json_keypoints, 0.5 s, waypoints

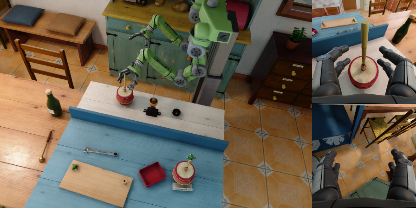R 503 -134 144, 55 37 -74, 81 -45 38, 126, tips 18 -74 147, 18 74 147, -18 74 147, -18 -74 147. L 513 351 186, 45 77 -46, 86 -51 0, 71, tips 18 43 146, 18 -44 147, -18 -44 146, -18 44 147. Base. Camera 294 1429 1363, -1 -63 -78, -99 -11 9
{"right": {"points": [437.0, -178.7, 233.0, 444.4, -100.9, 116.2, 562.6, -167.0, 171.1], "thumb": [18.4, -73.8, 146.7], "index": [18.4, 73.7, 146.7], "middle": [-18.4, 73.7, 146.7], "ring": [-18.4, -73.7, 146.7]}, "left": {"points": [458.5, 259.4, 241.5, 552.1, 328.0, 186.4, 473.3, 374.4, 186.3], "thumb": [18.4, 43.4, 146.3], "index": [18.4, -44.0, 146.9], "middle": [-18.4, -43.7, 146.4], "ring": [-18.4, 43.7, 146.6]}, "base": [0.0, 0.0, 0.000]}

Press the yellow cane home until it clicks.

{"right": {"points": [437.0, -178.8, 232.9, 444.4, -100.9, 116.2, 562.6, -167.1, 171.0]}, "left": {"points": [460.1, 262.6, 282.9, 552.0, 328.1, 221.7, 473.3, 374.5, 221.4], "thumb": [18.4, 43.5, 146.2], "index": [18.4, -44.3, 147.1], "middle": [-18.4, -43.5, 146.5], "ring": [-18.4, 43.8, 146.6]}, "base": [0.1, 0.0, 0.000]}
